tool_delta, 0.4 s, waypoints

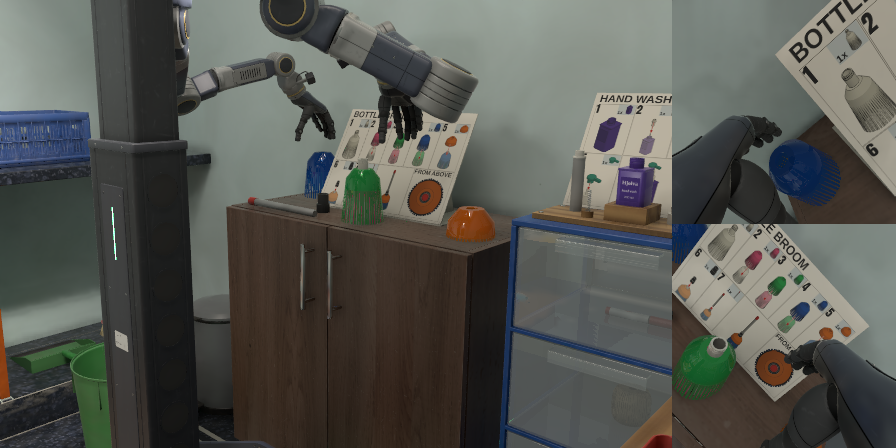R 131 124 1551, -1 100 1, 48 0 88, 96, tips 15 -12 123, 21 106 124, 4 107 126, -13 107 122, -28 104 102. L -61 160 1983, 0 100 -1, -76 -1 -65, 96, tips 15 17 120, 21 -111 121, 4 -112 123, -12 -112 119, -27 -103 103. Base. Camera 344, 0 21 98, 100 0 0

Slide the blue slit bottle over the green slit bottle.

R418462483500499521500t500500500i500500500m500500499r500499500l500500500 L477448526501499498500t501500500i500500500m500500500r500500500l499497498 B500500500
